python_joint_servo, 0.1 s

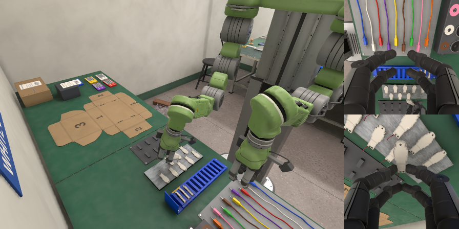R joints -17 23 20 73 100 152 81, 580 -111 71, 10 -24 -97, 70 71 -11, 10, tips 19 -13 146, 18 13 146, -18 6 143, -18 -6 143. L joints -3 -13 95 34 112 157 -64, 505 174 164, 1 0 -100, 100 0 1, 18, tips 18 17 146, 18 -17 147, -18 -16 146, -18 17 146. Torso joints 658. Base. Camera 897 277 636, -55 -60 -59, -75 66 2
right.servo_j([-0.300, 0.400, 0.355, 1.280, 1.746, 2.651, 1.407])
right.gripper.move(0.010)
right.move_thumb(0.019, -0.013, 0.146)
right.move_index(0.018, 0.013, 0.146)
right.move_middle(-0.018, 0.006, 0.143)
right.move_ring(-0.018, -0.006, 0.143)
left.servo_j([-0.058, -0.232, 1.666, 0.599, 1.960, 2.735, -1.120])
left.gripper.move(0.018)
left.move_thumb(0.018, 0.017, 0.146)
left.move_index(0.018, -0.017, 0.147)
left.move_middle(-0.018, -0.016, 0.146)
left.move_ring(-0.018, 0.017, 0.146)
torso.move(0.658)
base.move(0.000, 0.000, 0.000)

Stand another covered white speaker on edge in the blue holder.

right.servo_j([-0.358, 0.295, 0.410, 1.387, 1.834, 2.536, 1.134])
right.gripper.move(0.000)
right.move_thumb(0.019, -0.001, 0.141)
right.move_index(0.018, -0.004, 0.139)
right.move_middle(-0.018, -0.001, 0.139)
right.move_ring(-0.018, 0.002, 0.139)
left.servo_j([-0.058, -0.234, 1.667, 0.601, 1.960, 2.735, -1.120])
left.move_thumb(0.018, 0.018, 0.147)
left.move_ring(-0.018, 0.016, 0.146)
